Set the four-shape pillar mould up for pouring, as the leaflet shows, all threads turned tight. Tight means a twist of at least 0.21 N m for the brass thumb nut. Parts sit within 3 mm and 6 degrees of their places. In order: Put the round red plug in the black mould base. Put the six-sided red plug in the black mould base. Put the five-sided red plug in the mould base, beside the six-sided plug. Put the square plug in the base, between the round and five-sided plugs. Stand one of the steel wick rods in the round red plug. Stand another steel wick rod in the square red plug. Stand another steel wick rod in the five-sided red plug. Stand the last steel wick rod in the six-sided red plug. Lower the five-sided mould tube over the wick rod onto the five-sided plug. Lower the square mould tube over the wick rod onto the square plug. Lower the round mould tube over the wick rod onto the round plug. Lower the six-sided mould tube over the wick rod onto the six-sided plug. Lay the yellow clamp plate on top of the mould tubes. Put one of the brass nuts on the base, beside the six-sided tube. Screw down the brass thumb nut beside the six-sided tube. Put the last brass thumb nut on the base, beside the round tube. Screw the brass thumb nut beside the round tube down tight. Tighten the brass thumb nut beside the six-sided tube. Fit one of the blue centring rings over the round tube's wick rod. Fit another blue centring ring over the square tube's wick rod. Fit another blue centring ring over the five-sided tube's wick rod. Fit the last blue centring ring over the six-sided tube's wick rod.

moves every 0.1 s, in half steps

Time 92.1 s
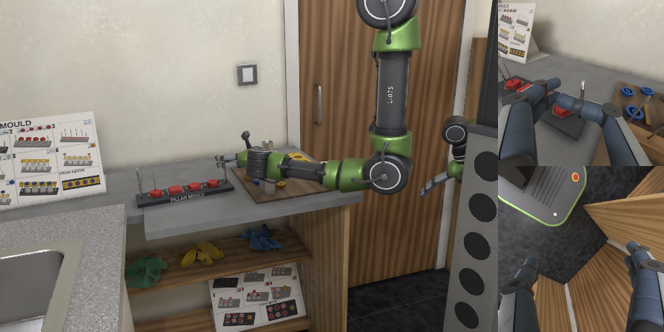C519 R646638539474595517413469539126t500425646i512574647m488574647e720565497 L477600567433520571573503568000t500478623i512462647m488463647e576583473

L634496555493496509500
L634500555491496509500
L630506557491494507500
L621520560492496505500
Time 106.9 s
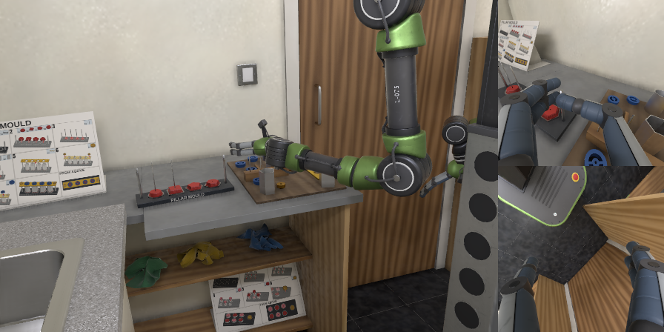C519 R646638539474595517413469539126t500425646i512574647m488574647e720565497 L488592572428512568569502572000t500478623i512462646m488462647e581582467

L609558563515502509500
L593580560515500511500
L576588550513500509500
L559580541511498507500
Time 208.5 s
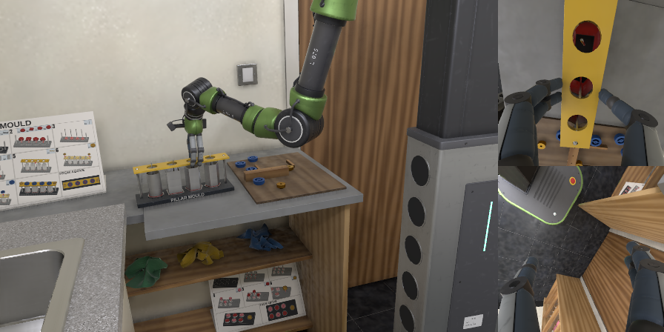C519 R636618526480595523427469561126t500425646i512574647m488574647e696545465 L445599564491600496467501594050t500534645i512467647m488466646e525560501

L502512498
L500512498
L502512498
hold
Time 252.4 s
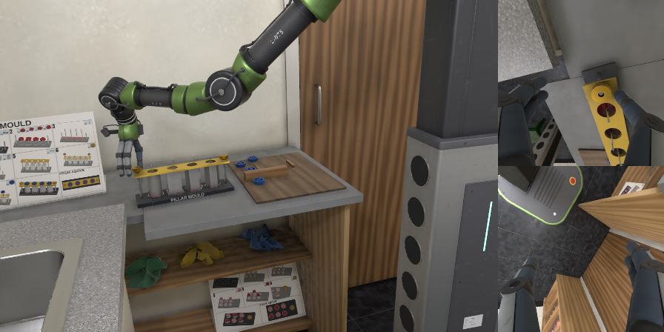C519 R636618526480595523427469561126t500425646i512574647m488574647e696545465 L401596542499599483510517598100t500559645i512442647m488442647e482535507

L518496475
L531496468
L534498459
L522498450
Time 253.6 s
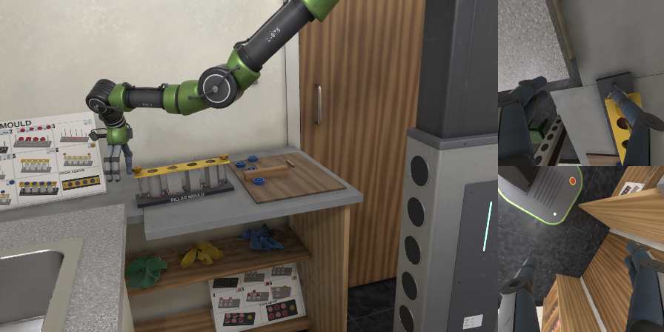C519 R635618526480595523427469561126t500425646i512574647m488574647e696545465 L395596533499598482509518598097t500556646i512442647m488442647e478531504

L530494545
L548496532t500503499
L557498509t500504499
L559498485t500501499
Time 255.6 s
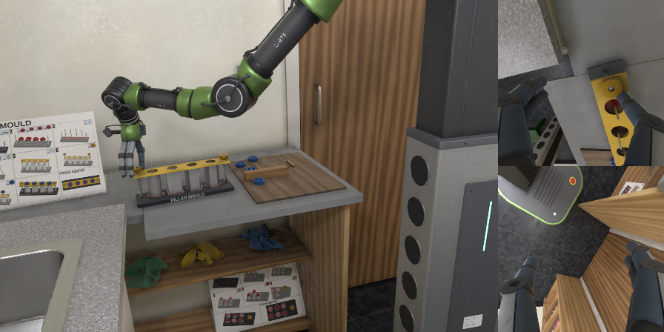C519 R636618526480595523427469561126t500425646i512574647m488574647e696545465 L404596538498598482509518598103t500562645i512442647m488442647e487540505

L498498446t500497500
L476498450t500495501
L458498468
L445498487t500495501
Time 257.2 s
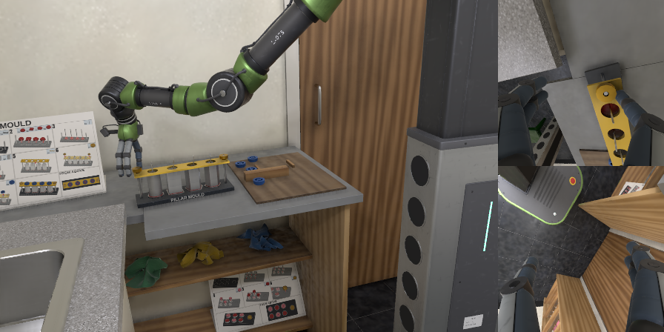C519 R636618526480595523427469561126t500425646i512574647m488574647e696545465 L401596540498598482509518598101t500561645i512442647m488442647e483536506

hold
L519498490t500498500
L532498477
L535498461
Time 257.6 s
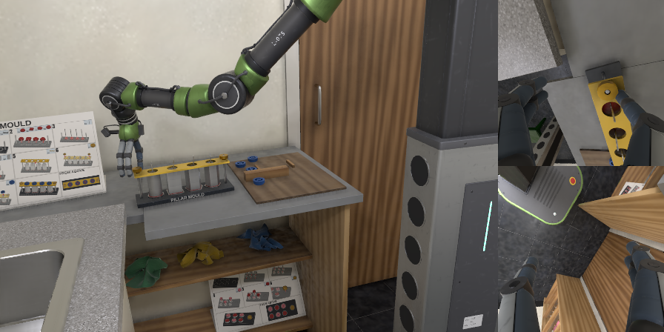C519 R636618526480595523427469561126t500425646i512574647m488574647e696545465 L402596540498598482509518598101t500560646i512442647m488442647e485538506

L524498450t500497500
L500498446
L478498450t500494501
L459498464
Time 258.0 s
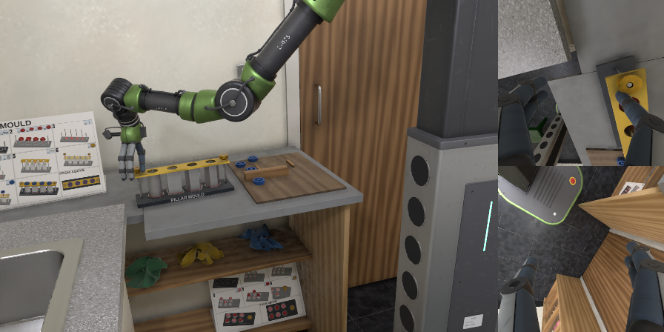C519 R636618526480595523427469561126t500425646i512574647m488574647e696545465 L405596532498598482510518598102t500561645i512442647m488442647e487541502

L445496485t500495501
L441496511
L455498532
L480498547t500502500
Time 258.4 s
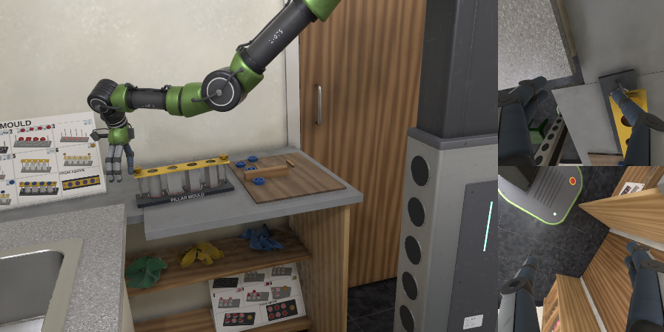C519 R636618526480595523427469561126t500425646i512574647m488574647e696545465 L396596531499598482509518598097t500556646i512442647m488442647e479533503

L506496551t500503500
L530494545
L548496532t500504499
L557498509t500504499
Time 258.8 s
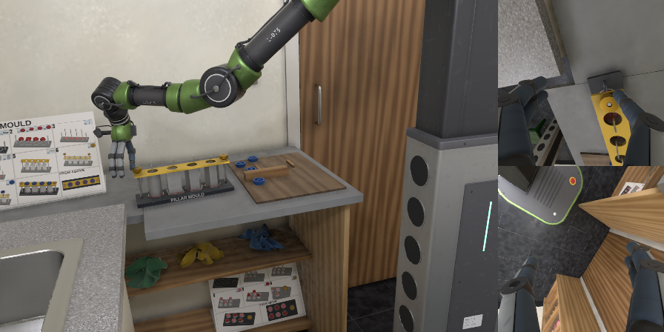C519 R636618526480595523427469561126t500425646i512574647m488574647e696545465 L397596539498598482508518598100t500560646i512442647m488442647e480533506

L559498485
L545498464
L526498450
L498500446t500497501
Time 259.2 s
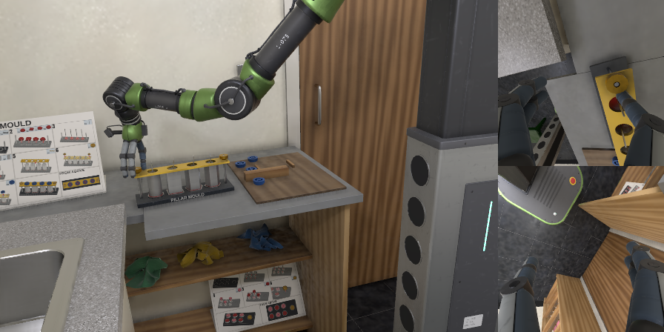C519 R636618526480595523427469561126t500425646i512574647m488574647e696545465 L405596537498598482509518598104t500563645i512442647m488442647e488541504

L476500452t500496501
L459500466
L445496487t500495501
L443496511500498502500t500498500
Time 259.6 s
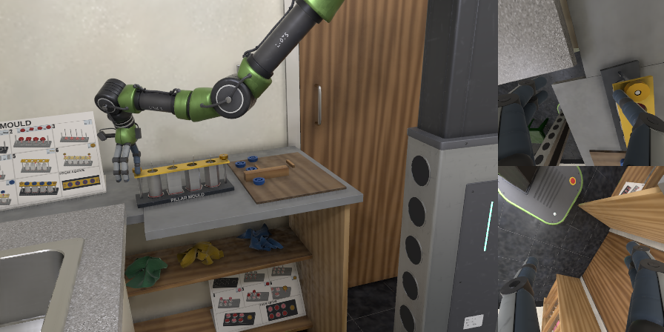C519 R636618526479595523427469561126t500425646i512574647m488574647e696545465 L401596529498598482510518598098t500557646i512442647m488442647e484538501

L455498534
L480498549t500502500
L506496553
L530494545
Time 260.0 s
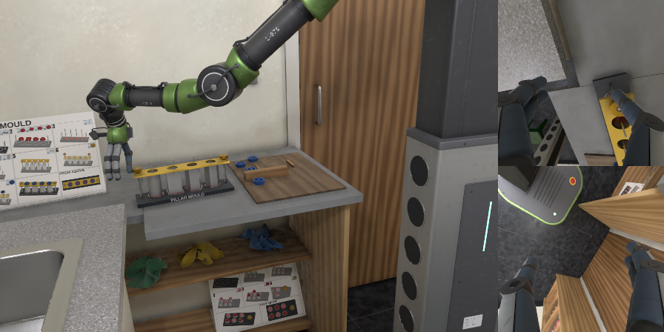C519 R636618526480595523427469561126t500425646i512574647m488574647e696545465 L395596536498598482509518598096t500555646i512442647m488442647e478531505

L548496532t500505499
L557498509
L559498485t500502499
L545498464t500499500
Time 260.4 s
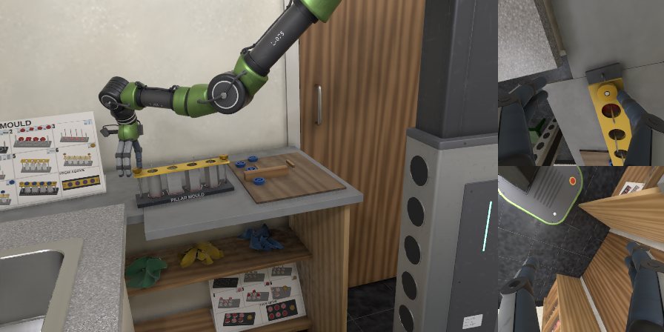C519 R636618526480595523427469561126t500425646i512574647m488574647e696545465 L402596539498598482509518598103t500562645i512442647m488442647e485538506

L524498450t500498500
L498500448t500497500
L476500452
L459498466t500495501
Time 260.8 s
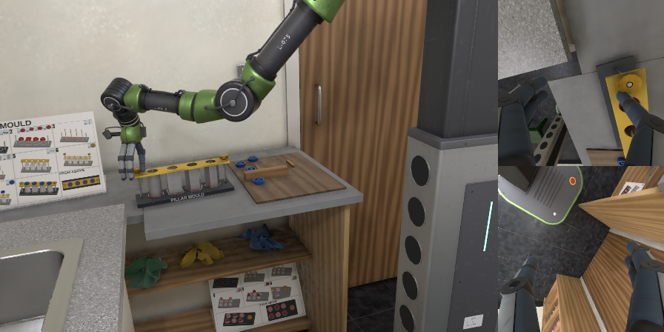C519 R636618526480595523427469561126t500425646i512574647m488574647e696545465 L405596532498598482510518598103t500562644i512442647m488442647e487541502

L445496485
L439496511t500496501
L453500534t500500501
L480500549t500501500
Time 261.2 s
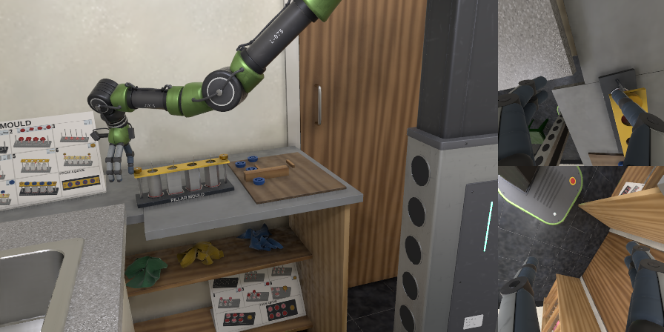C519 R636618526480595523427469561126t500425646i512574647m488574647e696545465 L396596531498598482510518598097t500556646i512442647m488442647e479533503

L506496553t500503500
L530494545
L545496534t500505499
L541498517
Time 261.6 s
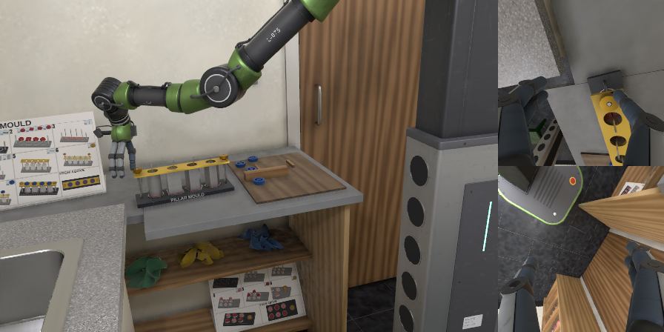C519 R636618526480595523427469561126t500425646i512574647m488574647e696545465 L397596539498598482508518598100t500560646i512442647m488442647e480533506

L530498506
hold
Lt500499500
hold
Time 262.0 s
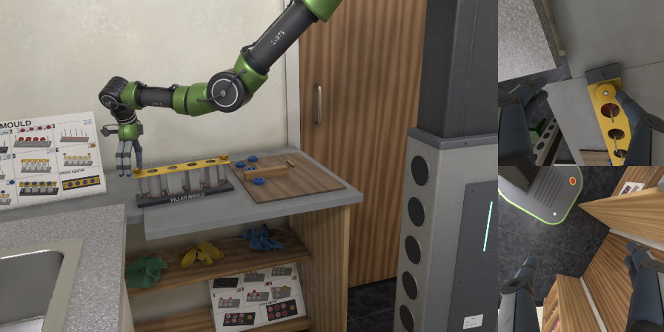C519 R636618526480595523427469561126t500425646i512574647m488574647e696545465 L401596540498598482509518598101t500561645i512442647m488442647e483536506

Lt500499500
L511498493
L527498484
L535498469t500499501
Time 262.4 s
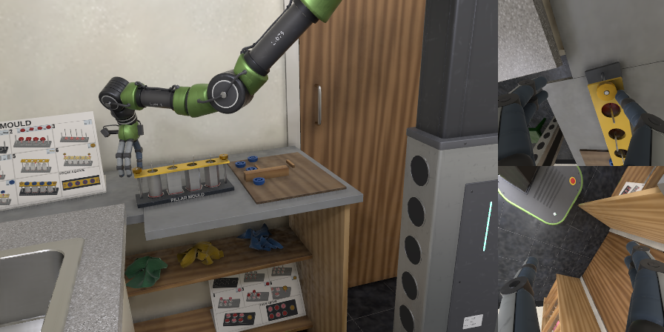C519 R636618526480595523427469561126t500425646i512574647m488574647e696545465 L402596540498598482509518598101t500561645i512442647m488442647e484537506

L530498454t500498501
L510498447t500496501
L488498447
L478498456t500495501
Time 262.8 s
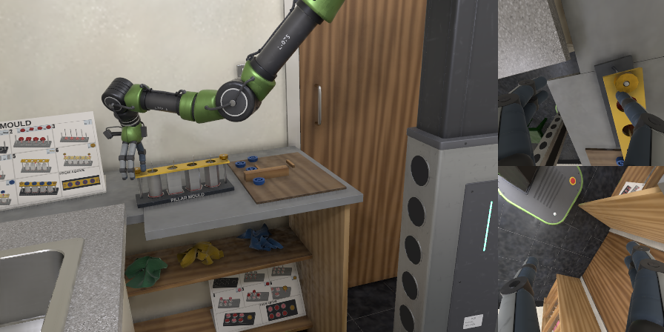C519 R636618526480595523427469561126t500425646i512574647m488574647e696545465 L405596534498598482510518598103t500562645i512442647m488442647e488541502

L478496472t500495501
Lt500495501
Lt500498500
Lt500501500
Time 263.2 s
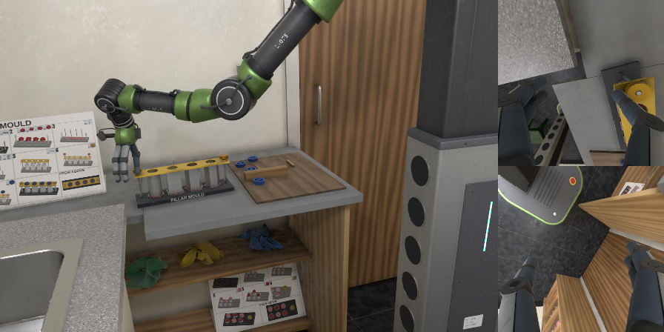C519 R636618526480595523427469561126t500425646i512574647m488574647e696545465 L402596529498598482510518598097t500557646i512442647m488442647e485540501

hold
hold
L504498498t500501500
hold
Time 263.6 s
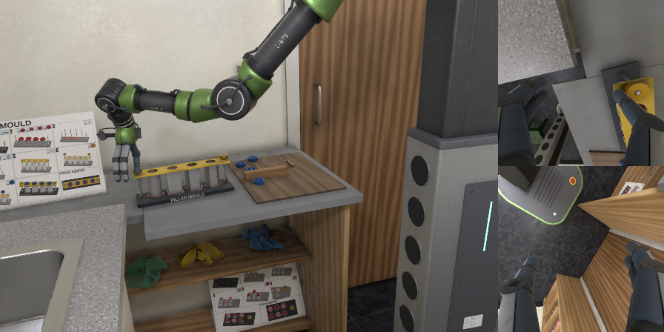C519 R636618526480595523427469561126t500425646i512574647m488574647e696545465 L402596529498598482509518598099t500558646i512442647m488442647e486540501

L504500498
hold
hold
hold
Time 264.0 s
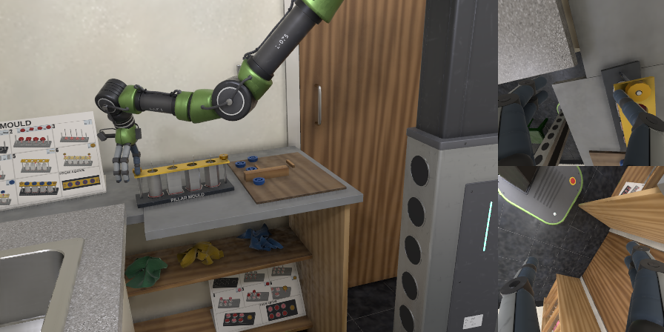C519 R636618526480595523427469561126t500425646i512574647m488574647e696545465 L402596529498598482509518598099t500558646i512442647m488442647e486540501

hold
hold
L486498499
L472496500
L461496509
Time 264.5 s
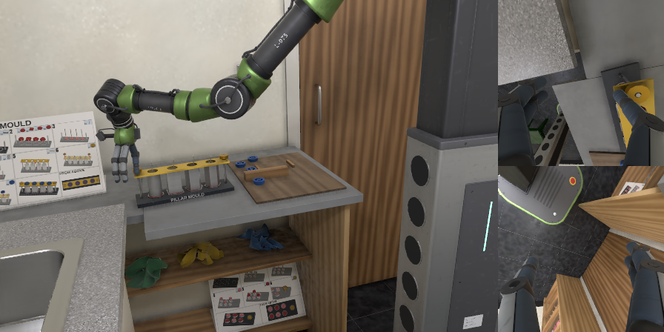C519 R636618526480595523427469561126t500425646i512574647m488574647e696545465 L401596529498598482509518598099t500558646i512442647m488442647e484538501

L464496521t500501499
L475498534
L487496541t500502499
L504496545t500504499
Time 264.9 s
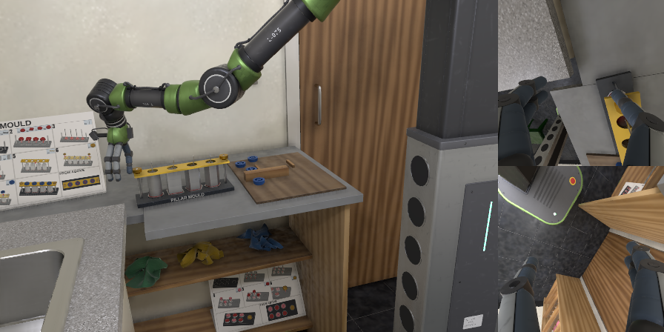C519 R636618526480595523427469561126t500425646i512574647m488574647e696545465 L395596533498598482509518598096t500555646i512442647m488442647e478532504

L520496544t500506499
L537498535
L546498524t500506499
L541498511t500504499
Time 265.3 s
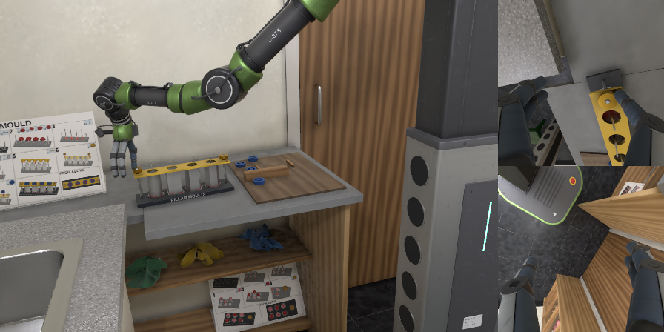C519 R636618526480595523427469561126t500425646i512574647m488574647e696545465 L397596539498598482508518598101t500560645i512442647m488442647e481534506

hold
Lt500499501
Lt500497501
L500500498
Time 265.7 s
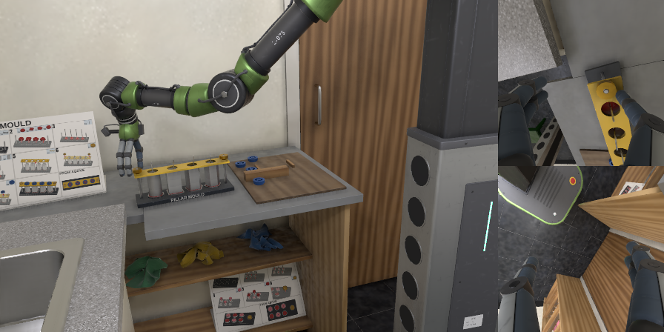C519 R636618526480595523427469561126t500425646i512574647m488574647e696545465 L402596540498598482509518598102t500561645i512442647m488442647e483536506

hold
Lt500498500
hold
L502496496t500498500
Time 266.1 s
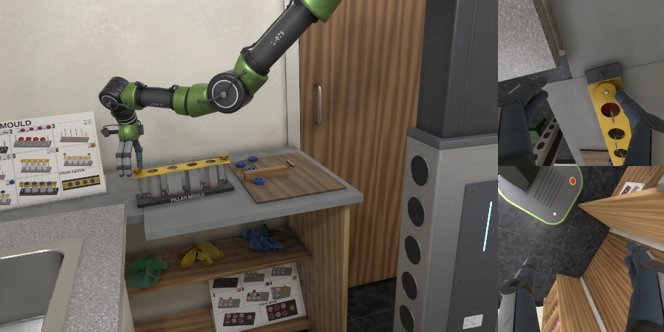C519 R636618526480595523427469561126t500425646i512574647m488574647e696545465 L401596540498598482509518598101t500560645i512442647m488442647e483536506

L500496496
hold
hold
Lt500497501
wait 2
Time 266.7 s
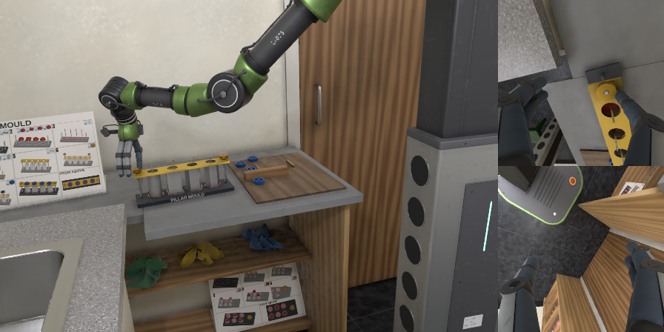C519 R636618526480595523427469561126t500425646i512574647m488574647e696545465 L401596540498598482509518598101t500560645i512442647m488442647e483536506

L502496504t500499500i500508500m500507500
L503492510i500512500m500511500
L505478512i500512500m500511500
L505468508500498500500i500512500m500511500
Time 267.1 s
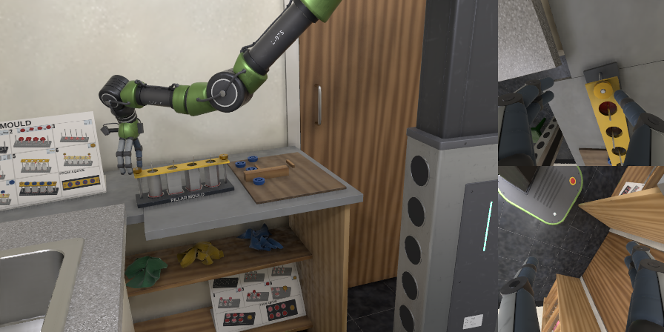C519 R636618526480595523427469561126t500425646i512574647m488574647e696545465 L401595541498598482509518598091t500559645i512452647m488451647e483536507

L503470506502484502500t500501500i500512500m500511500
L503480506506470502500i500512500m500511500
L503490508508458503500i500512500m500512500
L501496508508454503500i500512500m500512500
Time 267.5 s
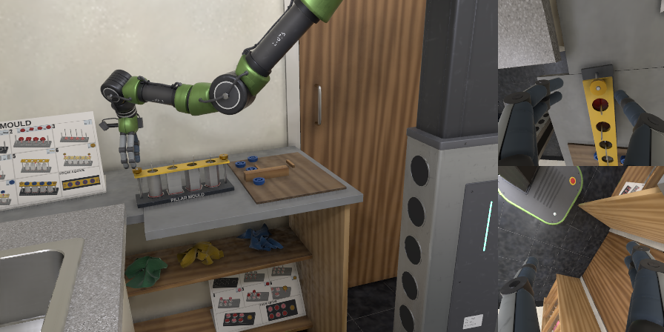C519 R636618526480595523427469561126t500425646i512574647m488574647e696545465 L401591543499599485493515599076t500560645i512468647m488466647e485537507

L501498508508452503500t500499500i500502500m500508500
L501498508508452505500t500494500i500501499m500501499
L503498508508452505500t500497500i500504500m500504500
L503498508508452505500t500490500m500505500
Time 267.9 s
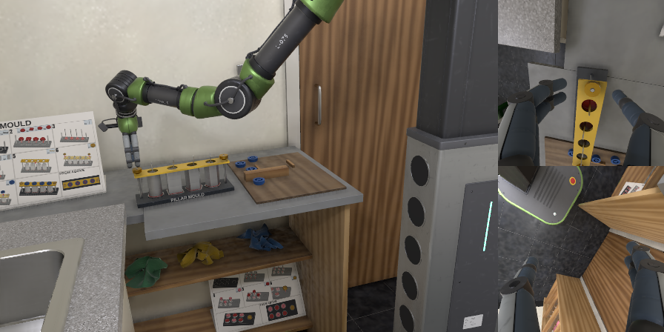C519 R636618526480595523427469561126t500425646i512574647m488574647e696545465 L401591545501599489466511594067t500556645i512472647m488472647e488540506

L503500508508452505500t500488500m500505500
L501498508508452505500t500488500
L501500506508452505500t500488500
L501500506508452505500t500488500
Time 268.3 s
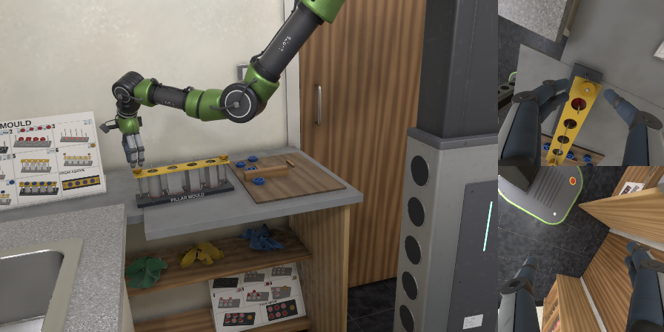C519 R636618526480595523427469561126t500425646i512574647m488574647e696545465 L401592546502600493445507583051t500543646i512475647m488475647e491543506

L501502506508452505500t500488500
L503506510508452503500t500488500
L503508512508452505500t500499500i500502500m500501500
L505512514508456505500t500496499i500505499m500504499
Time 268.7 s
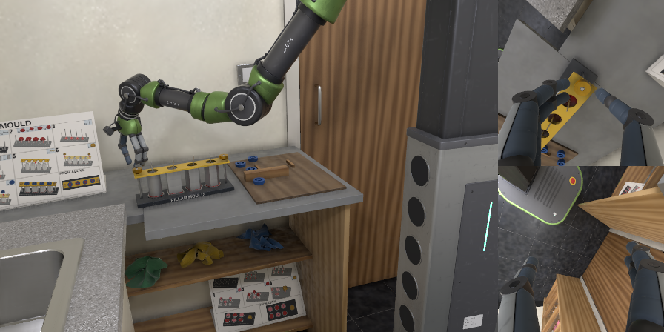C519 R636618526480595523427469561126t500425646i512574647m488574647e696545465 L401593548501600498422502563039t500532646i512476647m488476647e494545506

L505510510506468502500t500498500i500501500m500501500
L503504506t500494499i500502499m500503499
Lt500498500i500498500m500498500
Lt500499500i500499500m500499500
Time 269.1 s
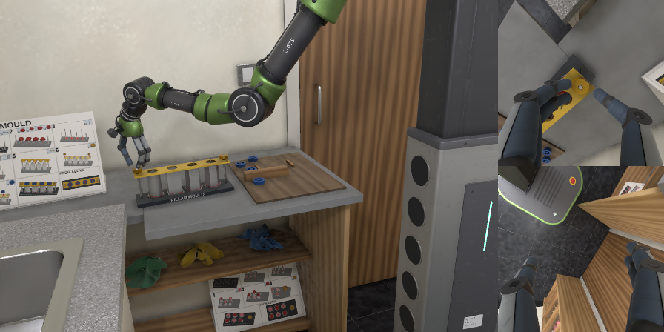C519 R636618526480595523427469561126t500425646i512574647m488574647e696545465 L401594549500600500416500554034t500528645i512477646m488477646e496546507

Lt500498501i500498501m500498501
hold
L502500498i500499500
L500506498
L500514498
L500522498
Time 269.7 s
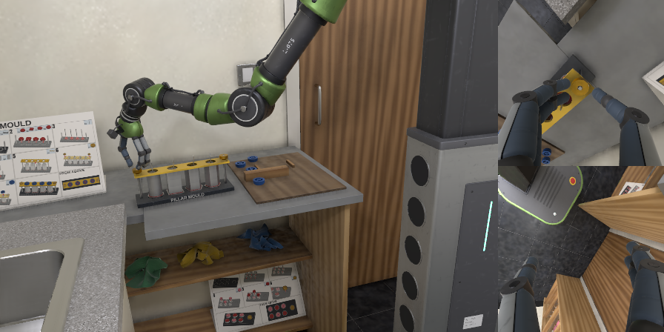C519 R636618526480595523427469561126t500425646i512574647m488574647e696545465 L401595549500600500416500554033t500525646i512476646m488476647e496546507

L502524498
L502520498
L502512498
L502504498
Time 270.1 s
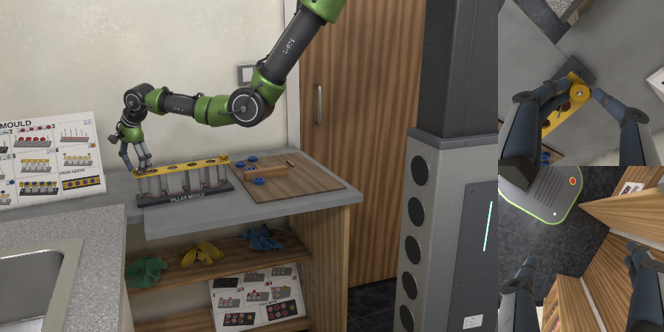C519 R636618526480595523427469561126t500425646i512574647m488574647e696545465 L401599549500600500416500554033t500525646i512476646m488476647e496546507

L502500498
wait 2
Lt500495499i500504500m500505499
Lt500494499i500505500m500506499
Lt500494500m500506500
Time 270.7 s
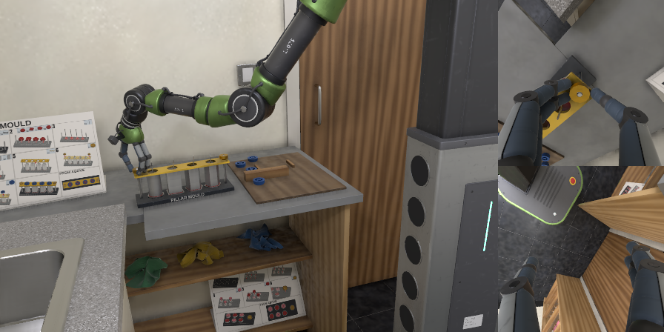C519 R636618526480595523427469561126t500425646i512574647m488574647e696545465 L401599549500600500416500554029t500523646i512477646m488478647e496546507

Lt500495500i500505500m500504500
Lt500501500i500502500m500499500
Lt500492497i500506498m500506498
Lt500482492i500513495m500514495
Lt500481492i500513495
Lt500484494
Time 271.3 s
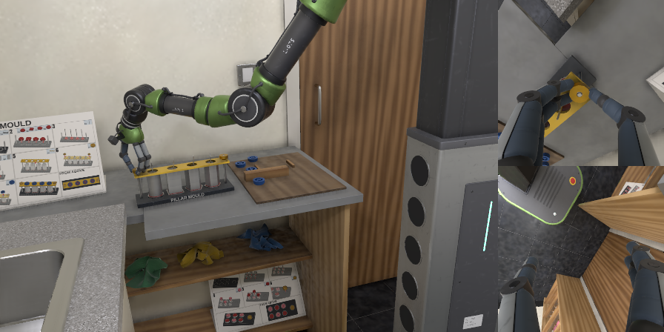C519 R636618526480595523427469561126t500425646i512574647m488574647e696545465 L401599549500600500416500554020t500518644i512481646m488482646e496546507

Lt500483493i500513495m500514495
Lt500481492i500515494m500516494
Lt500479491i500517494m500517494
L502496498500504502500t500478490i500518494m500518493
L502496498500520502500
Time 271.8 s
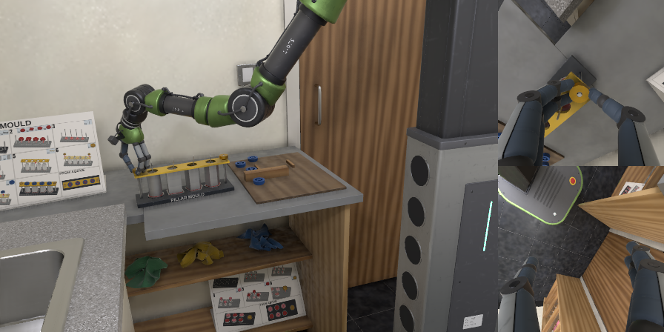C519 R636618526480595523427469561126t500425646i512574647m488574647e696545465 L401600549500600500416500555019t500518644i512482646m488482646e496546507

L504496498500536502500
L504496498500552500500t500483493i500513495m500513495
L504496500500558500500
L504496500500562500500t500485494i500511496m500512496
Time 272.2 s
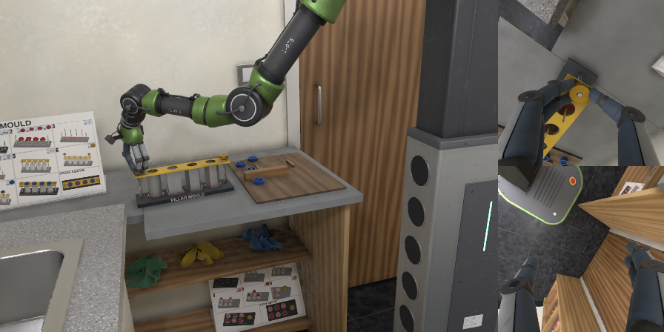C519 R636618526480595523427469561126t500425646i512574647m488574647e696545465 L401600549500600499429500570019t500518644i512482646m488482646e494545506

L504496498502558500500t500482493i500513495m500514495
L504496498502542500500t500485494i500512496m500512496
L502496498502524500500t500483493i500513495m500513495
Lt500481492i500515494m500515494
